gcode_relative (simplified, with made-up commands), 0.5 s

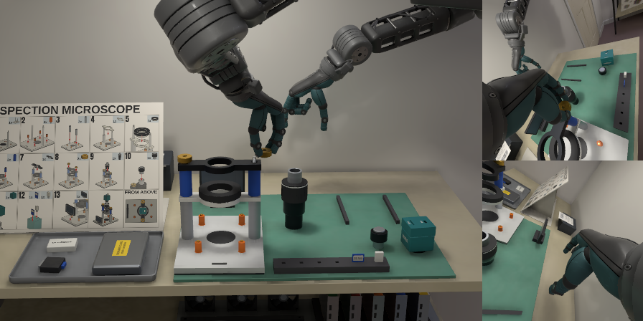R 458 -149 198, 0 0 -100, 91 42 0, 54, tips 15 -1 124, 15 94 125, 6 43 74, -10 41 66. L 359 130 234, 0 0 -100, 8 100 0, 21, tips 15 -27 124, 24 -61 125, 6 -64 125, -10 -42 56. Base. Camera -452 1187 701, 60 -72 -35, -77 -64 -1

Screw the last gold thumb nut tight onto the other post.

T1 G91 G1 X0.0 Y0.0 Z0.0 A0.0 B0.0 C0.0 S54.4
T2 G91 G1 X21.3 Y2.8 Z-1.9 A0.0 B0.1 C2.6 S6.4
